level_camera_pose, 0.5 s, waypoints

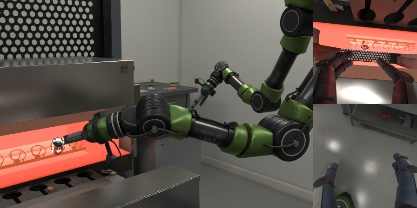R 209 350 1774, -49 82 30, 43 -8 90, 126, tips 0 -75 146, 12 74 147, -12 74 147. L -196 252 845, -61 38 70, -76 0 -65, 54, tips 0 36 145, 12 -35 147, -12 -35 147. Camera 356, 0 19 98, 100 0 0
R552588693451582530543492590126t500500500i500500500m500500500 L451563461439538570424500435054t500500500i500500500m500500500

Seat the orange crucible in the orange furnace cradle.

R552588694 L461555450443549566424500435055
